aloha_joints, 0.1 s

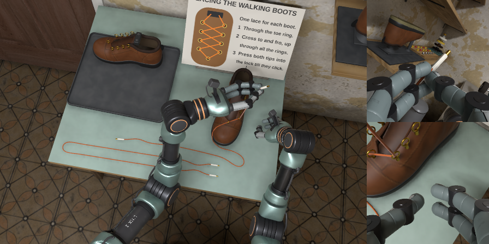R joints 54 -6 82 19 -108 55, 686 -109 887, 41 39 -82, 74 -67 6, 7, tips 0 -13 145, 12 12 146, -12 12 146. L joints 60 -16 97 41 -76 94, 645 -35 1196, 60 -80 4, -74 -53 42, 0, tips 0 5 146, 12 -5 148, -12 0 147. Torso joints 489. Base. Camera 142 16 2144, 35 11 -93, 32 -95 1
[1.047, -0.279, 1.700, 0.711, -1.326, 1.647, 0.00, 0.000, 0.005, 0.146, 0.012, -0.005, 0.148, -0.012, 0.000, 0.147, 0.943, -0.096, 1.435, 0.329, -1.879, 0.959, 0.06, 0.000, -0.013, 0.145, 0.012, 0.012, 0.146, -0.012, 0.012, 0.146, 0.489, 0.000, 0.000, 0.000]

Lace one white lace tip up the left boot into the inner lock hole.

[1.156, -0.297, 1.672, 0.658, -1.321, 1.736, 0.00, 0.000, 0.000, 0.144, 0.012, 0.001, 0.146, -0.012, 0.004, 0.145, 0.942, -0.096, 1.437, 0.329, -1.879, 0.959, 0.05, 0.000, -0.013, 0.146, 0.012, 0.011, 0.146, -0.012, 0.011, 0.146, 0.489, 0.000, 0.000, 0.000]
